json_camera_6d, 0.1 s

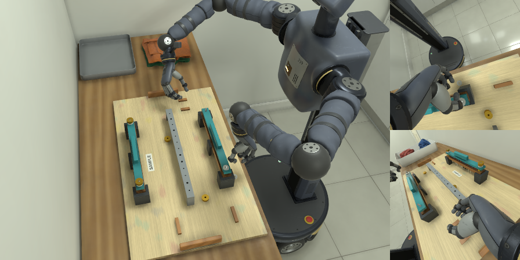R -54 -160 1527, 64 69 33, -60 72 -35, 30, tips 15 24 124, 21 69 125, 4 69 126, -13 70 121, -28 72 109. L 151 119 1275, -42 81 41, -77 -7 -64, 16, tips 17 -25 106, 17 -69 107, 7 -44 74, -10 -41 66, -21 -39 59. Base. Camera 1143, 1 -67 -75
{"right": {"position": [-0.054, -0.160, 1.527], "rotation": [0.483, -0.030, -0.875, -0.598, 0.719, -0.355], "gripper": 0.030, "thumb": [0.015, 0.024, 0.124], "index": [0.021, 0.069, 0.125], "middle": [0.004, 0.069, 0.126], "ring": [-0.013, 0.070, 0.121], "little": [-0.028, 0.072, 0.109]}, "left": {"position": [0.151, 0.119, 1.275], "rotation": [0.487, 0.585, -0.648, -0.766, -0.070, -0.638], "gripper": 0.016, "thumb": [0.017, -0.025, 0.106], "index": [0.017, -0.069, 0.107], "middle": [0.007, -0.044, 0.074], "ring": [-0.010, -0.041, 0.066], "little": [-0.021, -0.039, 0.059]}, "base": [0.000, 0.000, 0.000]}

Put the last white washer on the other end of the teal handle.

{"right": {"position": [-0.054, -0.159, 1.527], "rotation": [0.484, -0.028, -0.875, -0.598, 0.719, -0.354], "gripper": 0.030, "thumb": [0.015, 0.024, 0.124], "index": [0.021, 0.069, 0.125], "middle": [0.004, 0.069, 0.126], "ring": [-0.013, 0.070, 0.121], "little": [-0.028, 0.072, 0.109]}, "left": {"position": [0.155, 0.122, 1.279], "rotation": [0.255, 0.600, -0.758, -0.857, -0.222, -0.465], "gripper": 0.016, "thumb": [0.017, -0.025, 0.106], "index": [0.017, -0.069, 0.107], "middle": [0.007, -0.044, 0.073], "ring": [-0.010, -0.041, 0.066], "little": [-0.021, -0.039, 0.059]}, "base": [0.000, 0.000, 0.000]}
